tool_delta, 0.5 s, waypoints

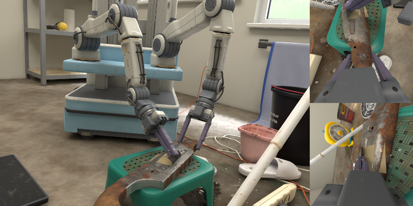R 83 323 697, 52 54 -66, -50 82 28, 2. L 155 349 850, -33 82 -47, -83 -2 56, 63. Camera 512, 2 24 97, 100 -9 0

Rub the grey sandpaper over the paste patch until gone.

R525507500500500500502 L500500502501501501496
